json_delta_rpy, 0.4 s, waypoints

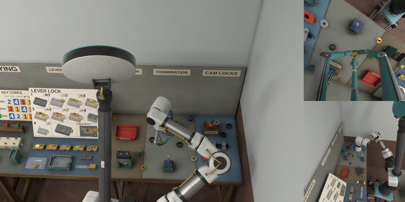R 565 -153 128, 1 0 -100, -19 98 0, 18, tips 0 -13 199, 14 9 199, -14 9 199. Base. Camera -489 -403 1668, 64 18 -74, 23 -97 -3

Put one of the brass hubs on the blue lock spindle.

{"arm": {"position": {"x": -74.8, "y": -54.2, "z": 21.8}, "rotation": {"roll": -0.3, "pitch": 0.6, "yaw": -0.8}, "grip": 0.02, "thumb": {"thumb_x": 0.0, "thumb_y": 7.0, "thumb_z": -1.9}, "index": {"index_x": -8.4, "index_y": -5.0, "index_z": -3.2}, "middle": {"middle_x": 8.4, "middle_y": -5.0, "middle_z": -3.1}}}
